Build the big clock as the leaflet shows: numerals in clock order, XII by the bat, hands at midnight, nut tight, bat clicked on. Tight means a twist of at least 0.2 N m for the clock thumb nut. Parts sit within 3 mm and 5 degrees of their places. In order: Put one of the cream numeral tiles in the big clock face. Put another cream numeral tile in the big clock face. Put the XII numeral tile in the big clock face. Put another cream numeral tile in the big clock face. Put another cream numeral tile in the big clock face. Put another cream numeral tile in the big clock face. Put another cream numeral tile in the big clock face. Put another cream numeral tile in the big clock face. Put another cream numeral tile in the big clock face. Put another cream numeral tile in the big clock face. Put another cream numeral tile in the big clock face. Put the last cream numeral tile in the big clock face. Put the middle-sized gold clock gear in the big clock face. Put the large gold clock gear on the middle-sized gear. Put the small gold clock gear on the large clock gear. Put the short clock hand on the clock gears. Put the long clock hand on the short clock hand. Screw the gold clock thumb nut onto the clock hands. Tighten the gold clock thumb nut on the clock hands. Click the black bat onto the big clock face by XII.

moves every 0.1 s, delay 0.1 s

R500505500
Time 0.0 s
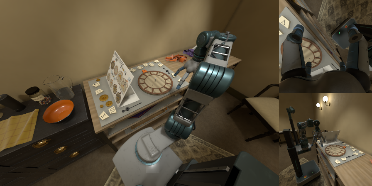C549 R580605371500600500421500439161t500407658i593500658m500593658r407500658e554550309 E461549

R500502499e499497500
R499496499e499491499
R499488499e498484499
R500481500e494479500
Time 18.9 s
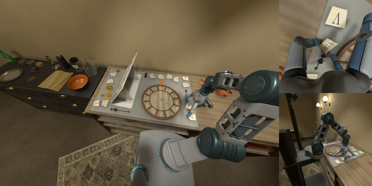C555 R607667341500600500416500554058t500462657i624500638m500538658r376500638e592554291 E510555

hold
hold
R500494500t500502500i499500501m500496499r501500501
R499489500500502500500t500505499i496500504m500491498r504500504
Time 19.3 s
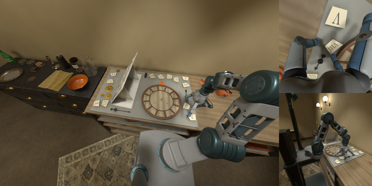C555 R607667341500600500416500554058t500462657i624500638m500538658r376500638e592554291 E510555

R493492500500509500500t500501500i499500500m500497499r501500500
R487499500500517500500i501500499m500503501r499500499
R486508501500517500500m500505501
R490512500500513500500
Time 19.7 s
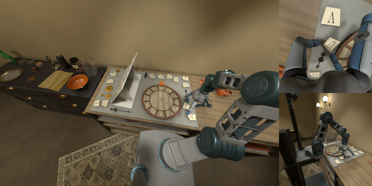C555 R604664341500600500423500564051t500464657i623500639m500534657r377500639e590552289 E510555

R495510500500507500500
hold
hold
hold
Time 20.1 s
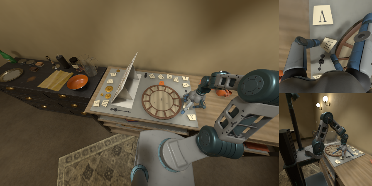C555 R601667341500600500432500573055t500463657i624500638m500537657r376500638e589553291 E510555

R498504503
R496508506
R497515505
R499521502
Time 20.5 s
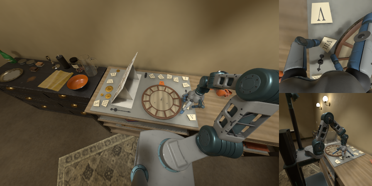C555 R601669343500600500432500573055t500463657i624500638m500537657r376500638e589553292 E510555

R500521500
R500517500t500505500m500494500
R500509500t500501500m500498500
Rt500504499i498500502m500493498r502500502
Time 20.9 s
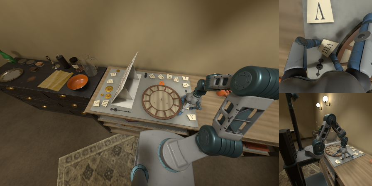C555 R600676343500600500432500573051t500465657i624500638m500535657r376500638e590556298 E510555

R500501500t500504500i500500499m500495500r500500499
hold
Rt500501500i500500499m500498500r500500499
Rt500503498i497500503m500493497r503500503
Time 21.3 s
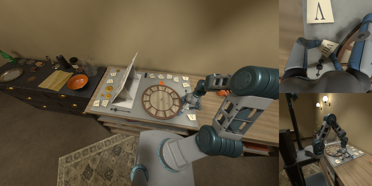C555 R600676343500600500432500573047t500467658i624500638m500533658r376500638e590556299 E510555

Ri493500506r507500506
R500500500t500506498m500491497
R500495500i493500505m500492498r507500505
R497489500500499500500i493500505r507500505
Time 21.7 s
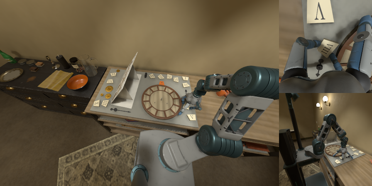C555 R600676343500600500432500573046t500467657i618500643m500531657r382500643e590556299 E510555

R487485501500496500500i493500505r507500505
R474485501500492500500t500505499i493500505r507500505
R458488502500487500500i493500505r507500505
R446490502499484500500i493500504r507500504
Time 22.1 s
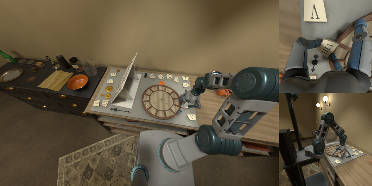C555 R593670343500600501426500567046t500468657i610500649m500532658r390500649e587553295 E510555

R440490502499482500500
R438490502499481501500
R438491503500481501500i498500501r502500501
R438492503500481501500
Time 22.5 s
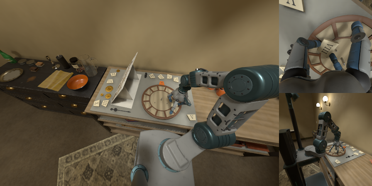C555 R571666344500600500413500549046t500468657i604500653m500532658r396500653e578551294 E510555

R438495503500481500500e481501505
R437498503500480500500
R437503502500480501500
R438506503499481501500
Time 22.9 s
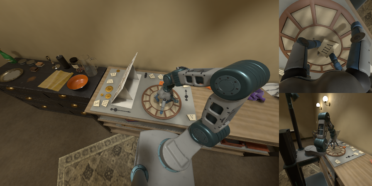C555 R542663346501600500402501519046t500468657i603500653m500532658r397500653e569551297 E510555

R444506502500483500500
R453506501500486500500
R465508501500489501500
R478510502500493501500
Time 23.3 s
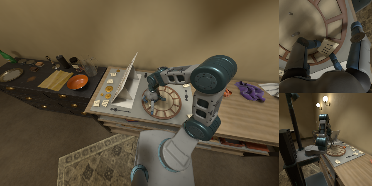C555 R520665347501600500400501496046t500468657i603500653m500532658r397500653e556553305 E510555

R490507501
R497503500
hold
R500501500
hold
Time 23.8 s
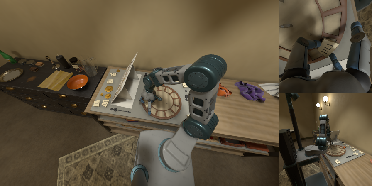C555 R516667347500600500400500492046t500468657i603500653m500532658r397500653e552555308 E510555

R500504500500498500500
R500509501498495501500
R500513501498495501500
R500512501499497500500
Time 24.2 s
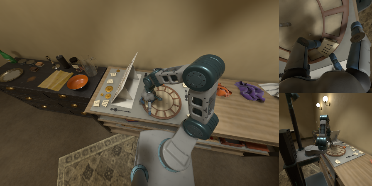C555 R516670347499600498401499487046t500468657i603500653m500532658r397500653e551555309 E510555

R500509500
R500506500
Rt500502499m500496498
Rt500499500m500501500
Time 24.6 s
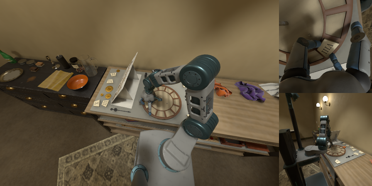C555 R516672347500600498401500486045t500468657i603500653m500532657r397500653e549557311 E510555

Rt500498500m500502500
Rt500496500m500504500
Rt500496500m500504500
Rt500498500
Rt500499500m500503500
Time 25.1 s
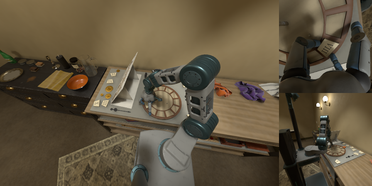C555 R516673347500600498401500486052t500464657i603500653m500534657r397500653e549557311 E510555

Rm500503500
Rm500503501
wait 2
R500496500t500493500i510500494m500510500r490500494
R501490501500501500500i514500491m500511500r486500491
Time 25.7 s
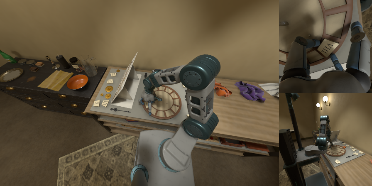C555 R516672347500600498401499486056t500463657i603500653m500538658r397500653e550557311 E510555

R507487509500507500500i514500490m500506500r486500490
R515489520500513499500i512500491m500501500r488500491
R524494532500521499500i509500493m500498500r491500493
R530498539500527499500
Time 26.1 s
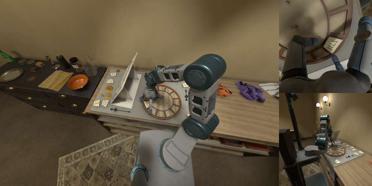C555 R520667353500600498400500499071t500456657i620500642m500546658r380500642e553556310 E510555

R534500544500530500500
R535500546500531500500i501500499r499500499
R535500547501531499500
R535500547501531499500
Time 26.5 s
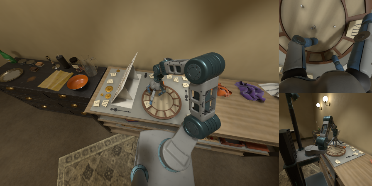C555 R534666371499600498409501542070t500456657i624500639m500544658r376500639e557559318 E510555

R535500546501532499500e512514522
R536500546501532499500
R536500546501531499500
R535501547501531500500
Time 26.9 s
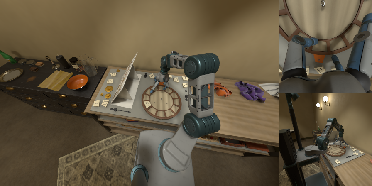C555 R547666388500600498433502574070t500456657i624500639m500544658r376500639e562565329 E510555

R535501547502531500500
R535500546502531499500
R535500546501531499500
R534500546501531500500
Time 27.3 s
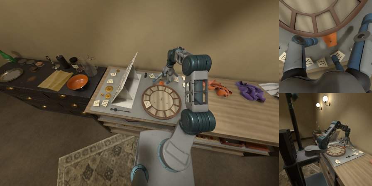C555 R564665410500600499478501598070t500456657i624500639m500544658r376500639e566573342 E510555

R531501542501528500500
R526501536501524499500
R519505526501517499500
R512508517502511499500
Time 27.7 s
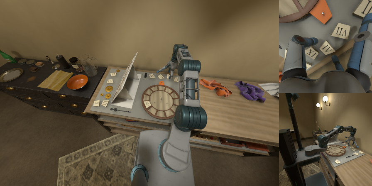C555 R577665426500600499517501599070t500456657i624500639m500544658r376500639e568589354 E510555

R506506509502505499500
hold
R499501501500500500500
hold
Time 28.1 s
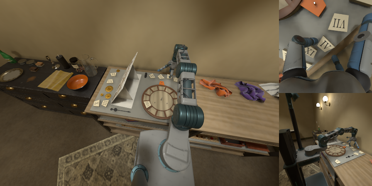C555 R579667429500600500524500597070t500456657i624500639m500544658r376500639e568596358 E510555

hold
R500501500
hold
R500508500
R499520501
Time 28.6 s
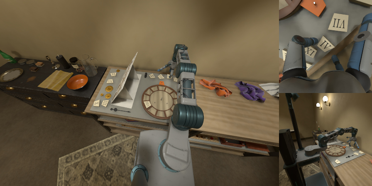C555 R579667429500600500524500597070t500456657i624500639m500544658r376500639e568597358 E510555

R499526501
R500522501
R500514500t500511500m500488500
hold
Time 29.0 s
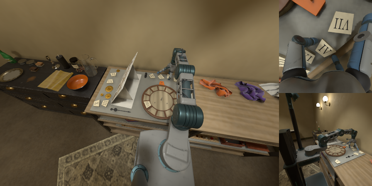C555 R579676429500600500524500597069t500456657i624500639m500544658r376500639e568601359 E510555

Rt500511500m500488500
Rt500500499m500498499
Rt500503498i498500502m500493497r502500502
Rt500504498i494500505m500491496r506500505
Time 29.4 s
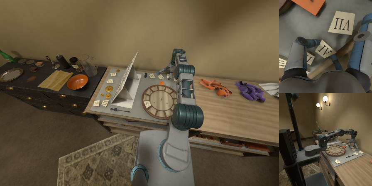C555 R579676429500600500524500597056t500463658i624500639m500538658r376500639e568601359 E510555

R500497500t500506499i493500506m500491497r507500506
R500491500i493500506r507500506
R500487494500495500500i493500505r507500505
R500486483500486500500i493500505r507500505e509467484
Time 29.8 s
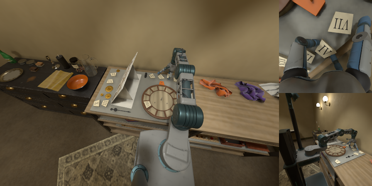C555 R579674429500600500523500597055t500463657i616500645m500536657r384500645e568600359 E510555

R500488470500476500500
R499491458500467500500i494500504r506500504
R497495450500460500500
R497497447500458500500
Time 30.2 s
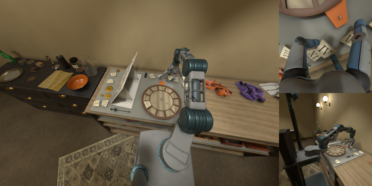C555 R578669416501600501485499599055t500463658i609500650m500536657r391500650e572584349 E510555

R498498446499457501500i497500502r503500502
R497499446498457500500
R497499445498457500500
R497498446499457500500
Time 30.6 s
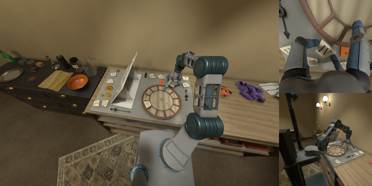C555 R577668393500600501429499571055t500463658i606500652m500536657r394500652e575569332 E510555

R498498446499457500500
R498499446499457500500
R498499447498457500500
R498498447498457500500e507486457
